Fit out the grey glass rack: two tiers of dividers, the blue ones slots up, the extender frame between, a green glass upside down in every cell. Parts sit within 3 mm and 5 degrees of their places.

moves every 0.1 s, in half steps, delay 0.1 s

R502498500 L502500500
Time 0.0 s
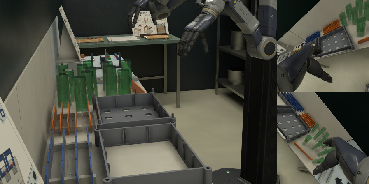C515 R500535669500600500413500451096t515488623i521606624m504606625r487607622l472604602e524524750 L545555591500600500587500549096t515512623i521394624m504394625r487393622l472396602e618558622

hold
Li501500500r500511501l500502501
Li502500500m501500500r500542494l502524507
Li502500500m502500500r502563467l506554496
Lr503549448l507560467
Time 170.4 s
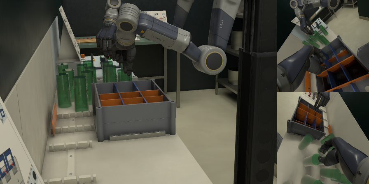C515 R462567654500600500474500403015t515532624i523562625m506562625r490540566l478539559e531553679 L484567572497599510518510402017t515469625i524436626m506439625r490460566l478461560e552555550

Lt500536499i496466499m499517461
Lt500532497i493471496m501509464
Li494484496m501500477
Li496494498m501499489
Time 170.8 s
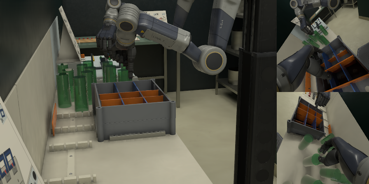C515 R462567654500600500474500403015t515532624i523562625m506562625r490540566l478539559e531553679 L484567572497599510518510402066t515508624i518397625m506458582r490460566l478461560e552555550

hold
Lm500500498
L498494500
L494482499500496502500
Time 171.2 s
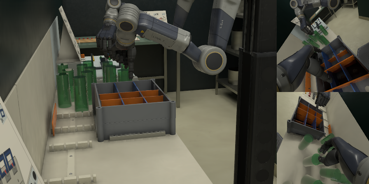C515 R462567654500600500474500403015t515532624i523562625m506562625r490540566l478539559e531553679 L484567572497599510518510402071t515512623i515394624m506457575r490460566l478461560e552555550

L485478496502488502500t500493501i499513501
L475484496504480501500t500489501i499517501
L463492494506472501500t500486501i500514501
L454496493507466503500t500488500i500513500
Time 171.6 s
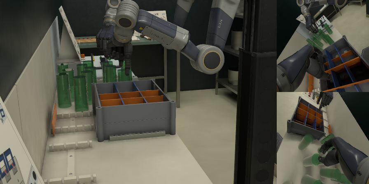C515 R462567654500600500474500403015t515532624i523562625m506562625r490540566l478539559e531553679 L479563571495599512528513405055t515503624i515409625m506457575r490460566l478461560e550554550

L452498494507464503500t500489500i500513500
L452500494507464505500t500488500i500512500
L450500494507464507500t500488500i500512500
L450500494507464507500t500490500i500512500
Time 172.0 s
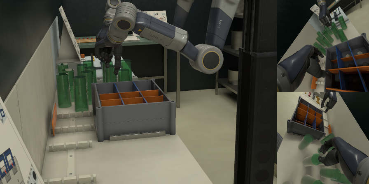C515 R462567654500600500474500403015t515532624i523562625m506562625r490540566l478539559e531553679 L468563570490598515552518417032t515488625i515425625m506457575r490460566l478461560e550554551

L452500494507462505500t500491500i500512500
L453498496507462505500t500491500i500505500
L453498496505464507500t500489500i500504500
L453500496504464510500t501498499i501504499r500500499
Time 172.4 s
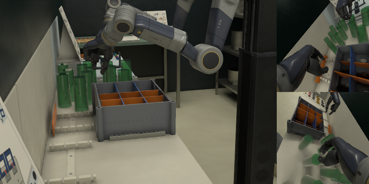C515 R462567654500600500474500403015t515532624i523562625m506562625r490540566l478539559e531553679 L456563569482597516572524435014t515476625i515436626m506457574r490460566l478461560e550554552

L452502494503462508500t501494498i502510497m500500498r500499498l501500498
L453502496505464507500t500499500i500501500m500499500r500499500l501500500
L451504496504464510500t500493499i500504499m500500499r500500499l500500499
L451508496502462510500t501488497i501508497m500500497r500500497l500500498
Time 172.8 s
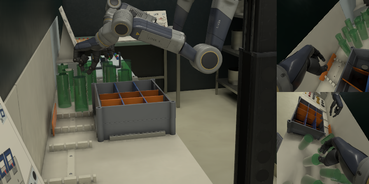C515 R462567654500600500474500403015t515532624i523562625m506562625r490540566l478539559e531553679 L445564568473595513585530458007t515470624i516442624m506456574r490459566l479461559e550555554

L451512496502462510500t500499501i500496501m500500501r500500501l500500501
L451516496502464510500t500501501i500497501m500500501r500500501l500500501
L451526496501464508500t499505502i499492503m500500502r500500502
L453534496501462508500i499496501l500500501
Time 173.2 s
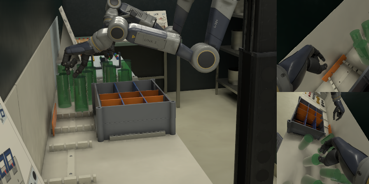C515 R462567654500600500474500403015t515532624i523562625m506562625r490540566l478539559e531553679 L433567567464593506592536483002t516466624i516442624m506456574r490460565l478461559e549554557

L453548496500462510500
L453566496500464510500
L461582498499470508500
L473590498499478506500
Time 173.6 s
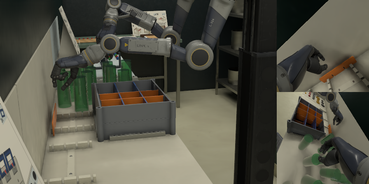C515 R462567654500600500474500403015t515532624i523562625m506562625r490540566l478539559e531553679 L422579566459591496591542508006t515468624i516438625m506456574r490460566l478461560e545553563

L486582500499488504500
L496562501
L502536500
L504514497
